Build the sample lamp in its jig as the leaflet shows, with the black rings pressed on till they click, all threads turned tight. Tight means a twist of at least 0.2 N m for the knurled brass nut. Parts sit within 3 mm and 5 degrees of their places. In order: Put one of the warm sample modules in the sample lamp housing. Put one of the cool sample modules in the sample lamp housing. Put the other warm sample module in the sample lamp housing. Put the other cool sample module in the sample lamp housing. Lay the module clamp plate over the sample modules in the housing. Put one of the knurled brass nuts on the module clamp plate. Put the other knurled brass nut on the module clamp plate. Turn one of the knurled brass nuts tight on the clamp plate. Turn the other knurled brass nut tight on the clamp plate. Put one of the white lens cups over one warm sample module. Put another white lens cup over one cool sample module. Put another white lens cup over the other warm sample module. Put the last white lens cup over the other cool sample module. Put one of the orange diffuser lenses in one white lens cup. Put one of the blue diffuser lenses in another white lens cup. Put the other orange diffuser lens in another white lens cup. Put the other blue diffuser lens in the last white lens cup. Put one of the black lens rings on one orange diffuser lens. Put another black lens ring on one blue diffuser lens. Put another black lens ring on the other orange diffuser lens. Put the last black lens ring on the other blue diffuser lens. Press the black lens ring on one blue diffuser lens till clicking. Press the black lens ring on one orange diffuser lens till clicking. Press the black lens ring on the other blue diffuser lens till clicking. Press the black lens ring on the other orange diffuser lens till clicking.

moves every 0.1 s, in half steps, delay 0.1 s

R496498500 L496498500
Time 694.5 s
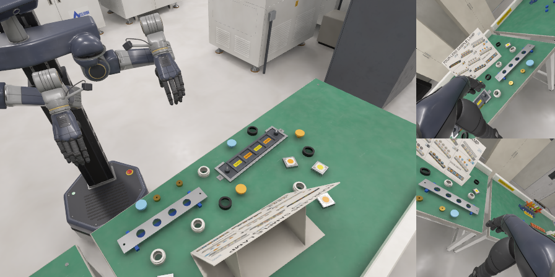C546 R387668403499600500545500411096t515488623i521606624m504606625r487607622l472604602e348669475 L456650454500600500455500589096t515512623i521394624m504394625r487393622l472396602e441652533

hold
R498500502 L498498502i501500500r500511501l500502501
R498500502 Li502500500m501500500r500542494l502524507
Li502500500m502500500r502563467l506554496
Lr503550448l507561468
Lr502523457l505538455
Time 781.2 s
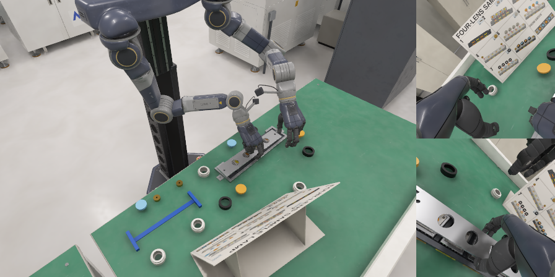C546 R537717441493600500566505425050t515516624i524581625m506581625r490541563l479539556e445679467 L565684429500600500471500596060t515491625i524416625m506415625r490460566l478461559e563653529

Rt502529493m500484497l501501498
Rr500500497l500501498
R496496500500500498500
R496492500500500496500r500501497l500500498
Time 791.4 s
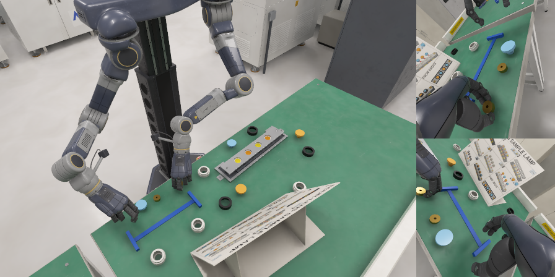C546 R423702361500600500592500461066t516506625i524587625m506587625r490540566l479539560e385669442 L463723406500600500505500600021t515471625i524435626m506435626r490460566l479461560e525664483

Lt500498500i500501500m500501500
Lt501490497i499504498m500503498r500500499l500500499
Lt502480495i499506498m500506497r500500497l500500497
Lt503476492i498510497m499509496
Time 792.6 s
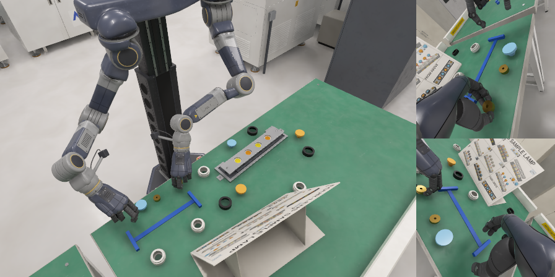C546 R423702361500600500592500461066t516506625i524587625m506587625r490540566l479539560e385669442 L464718406500600500505500600017t515469624i524435626m506437625r490459558l479460553e527662482

L537444525r500499498l500499498e539498519
R502498504 L561458540e551508545
L580478554e558516570
L588490560r500499499l500499500e556518584
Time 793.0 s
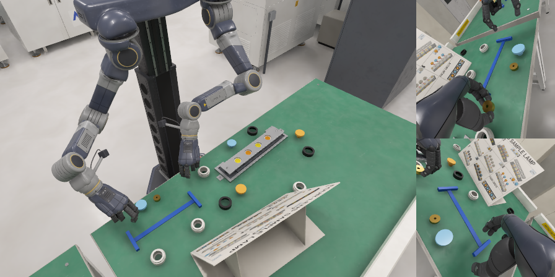C546 R423702361500600500592500461066t516506625i524587625m506587625r490540566l479539560e385669442 L476709413500600500505500600017t515469624i524435626m506437625r490459557l478459551e537664492

L590496560e551514591
L590498560e547508593
L590500560e545500593
L590502560e543490593
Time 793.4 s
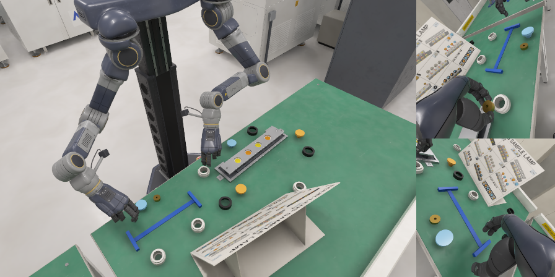C546 R423702361500600500592500460066t516506625i524587625m506587625r490540566l479539560e385669442 L496709426500600500505500600017t515469624i524435626m506437625r490458556l478458551e548666513

L590500560502502500500e543478591
L592500559e544466587
L592500559i498513496m501506498r499499500e542458585
L590500560e538450583
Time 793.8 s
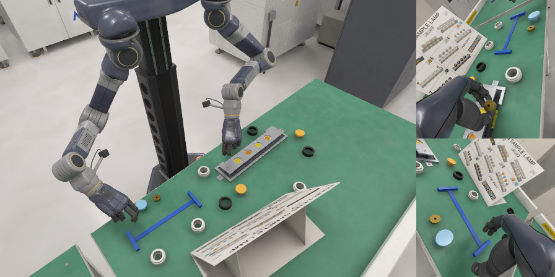C546 R423702361500600500592500460066t516506625i524587625m506587625r490540566l479539560e385669442 L516709439500600500506500600016t514468624i524435626m506440624r490458556l478458551e557660534

L590500560e536442579
L590500560e532436575
L590500558e528430569
L590500558
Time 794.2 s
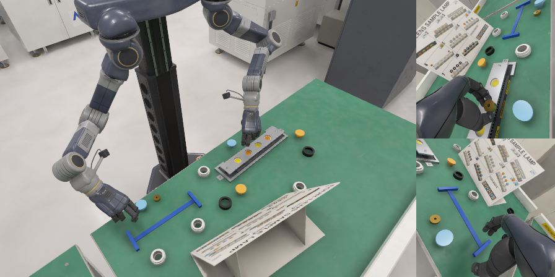C546 R423702361500600500592500461066t516506625i524587625m506587625r490540566l479539560e385669442 L536709452500600500506500600016t514468624i524435626m507439625r490457556l478458551e564646551

L590500558
L590500558
L590502558
L584504554
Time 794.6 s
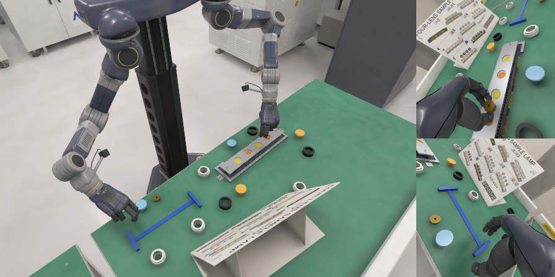C546 R423702362500600500592500461066t516506625i524587625m506587625r490540566l479539560e385669442 L557709464500600500506500600016t514468624i524435626m507439625r490457556l478458551e568628561

L573504548
L555510536t504480493m499506498
L537514527
L518508515
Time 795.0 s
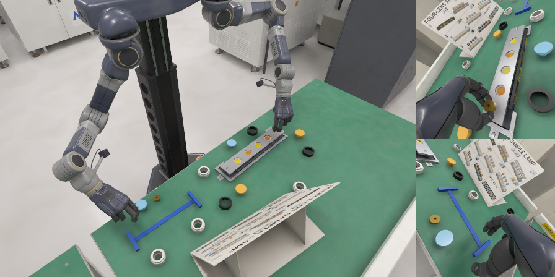C546 R423701362500600500592500461066t516506625i524587625m506587625r490540566l479539560e385669442 L570712472500600500506500600016t514468624i524435626m506439625r490457556l478458551e567623566

L506502506e500500500
Le502498498
hold
Li498514495
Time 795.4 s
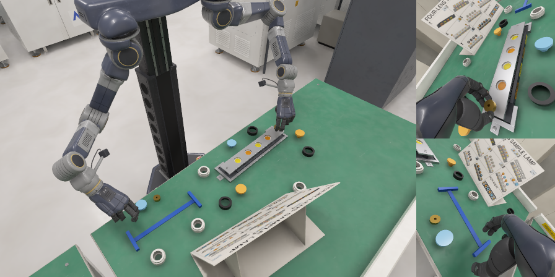C546 R423701361500600500592500461066t516506625i524587625m506587625r490540566l479539560e385669442 L571712473500600501506499600016t515468624i524435626m506440625r490457556l478458551e566623566

L500502502
L502504502
L502506502
L500506502
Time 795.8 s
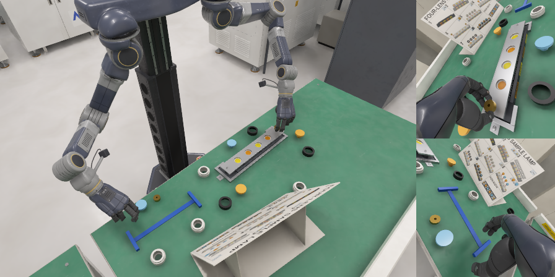C546 R423701362500600500592500461066t516506625i524587625m506587625r490540566l479539560e385669442 L571713473500600501506500600016t515468624i525435625m506440625r490457556l478458551e566624566

L498506502
L498506502
L498506500498500500500
L498504500
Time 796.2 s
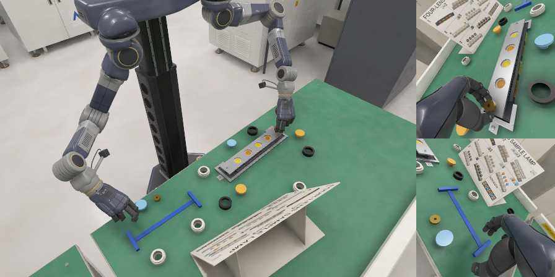C546 R423701362500600500592500461066t516506625i524587625m506587625r490540566l479539560e385669442 L571714473500600500506500600015t514469624i525436625m506440624r490457556l478458551e566626566

hold
hold
L500504502502516500500
L500504502502534498500t504479493i497513496m500504498
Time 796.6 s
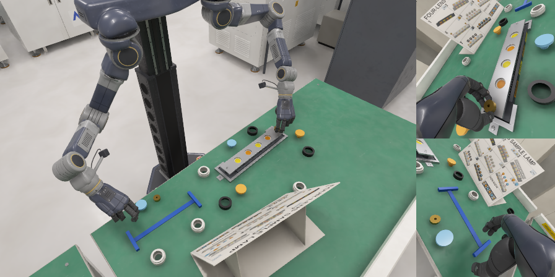C546 R423702362500600500592500461066t516506625i524587625m506587625r490540566l479539560e385669442 L571714473500600500510500599015t515469624i525436625m506440624r490457556l478458551e565627566

L498504502500560498500e490554484
L498504502500582500500
L498504502500596502500
L498504504500602502500e538506413
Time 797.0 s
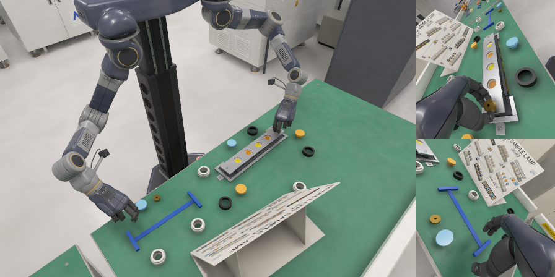C546 R423702362500600500592500460066t516506625i524587625m506587625r490540566l479539560e385669442 L571714473500600500562500578016t516468624i524435625m506440624r490457556l478458551e566636558

L498504504500604500500
L500504506502604498500e533488399
L500504508502604498500i498516495
L502504508502604500500e519482395
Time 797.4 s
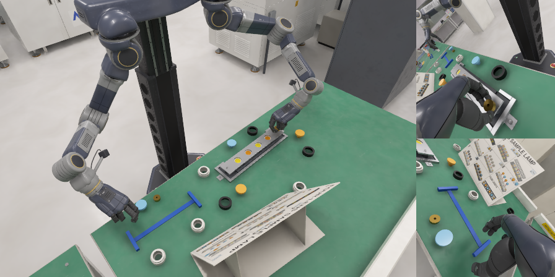C546 R423702361500600500592500460066t516506625i524587625m506587625r490540566l479539560e385669442 L571714472500600499599500512016t515468624i524435625m506439624r490457556l478458551e573634537

L502504508502602500500e511480402
L504504508502600498500e504480412
L506504510502568498500e500486444
L506504510502528498500
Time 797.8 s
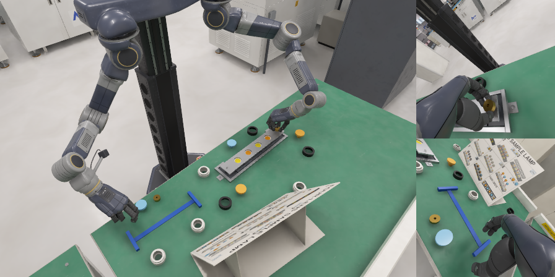C546 R423702361500600500592500461066t516506625i524587625m506587625r490540566l479539560e385669442 L570714472499600499585500448016t514468624i524435625m506439625r490457556l478458551e575630520

L508504510
hold
R502498504500498500500t499502500i500498500m500497500
R506502512500492500500t499511500i500489500m500489500
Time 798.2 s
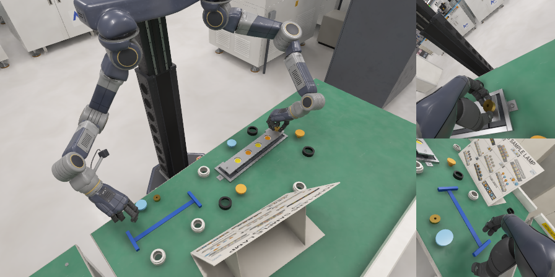C546 R423702361500600500592500461065t515506625i524587625m506586625r490540566l479539560e385669442 L570714472499600500584500445016t513468624i524435625m506438625r490457556l478458551e575630520

R515506522500486500500t500512500i500488500m500488500e510508506
R519506527498478500500t500511500i500490500m500495500
R519506527498470500500t500503500i500495500m500495500 Lt507481493
R517506526500466500500t500502500m500497500
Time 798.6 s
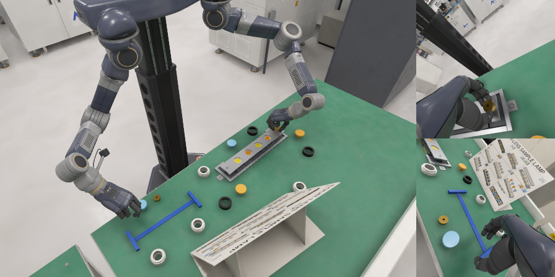C546 R426703366501600499597499477042t515518625i524574625m506576626r490540566l479539560e386669442 L570714472499600500584500446016t513468624i524435625m506438625r490457556l478458551e575630520

R517508526500466500500t500503499i500497499m500497499
R517508524500466500500t500501500i500499500m500499500
R517506526500466500500t500501500i500501500
R517506526500466500500
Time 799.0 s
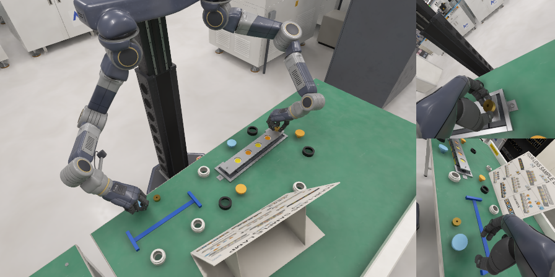C546 R430706371501600500600499503038t515520624i524573625m506573625r490540566l479539560e384668439 L570714472499600500584501445016t513468624i524435625m506438625r490457556l478458551e575630519

R517506526500466502500i500501500
R517506526500466500500
R519508525500466500500
R517508526500466500500e505498482
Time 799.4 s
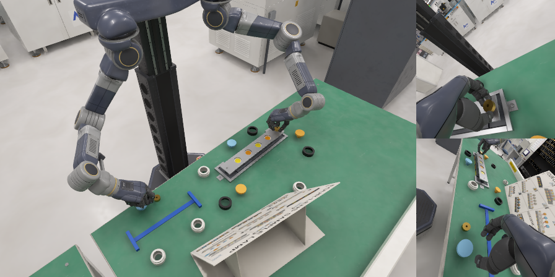C546 R433708376500600500596500529038t515520624i524574625m506573626r490540566l479539560e384666436 L570714472499600500584501445016t513468624i524435625m506438625r490457556l478458551e575630519

R517506526500466500500
R517506526500466500500
R517508526500466500500
R519508525500466500500 Lt508480493i497516494
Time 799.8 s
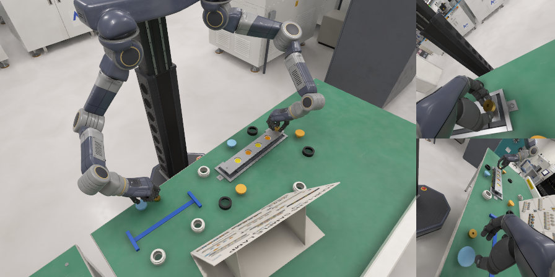C546 R437710381501600500585499553038t515520624i524574625m506573626r490540566l479539560e384665432 L570714472499600500584501445016t513468624i524435625m506438625r490457556l478458551e575630520

R519506525500466500500
R517506526500466500500e493480472
R517508526500466500500e493478472
R517508526498466500500
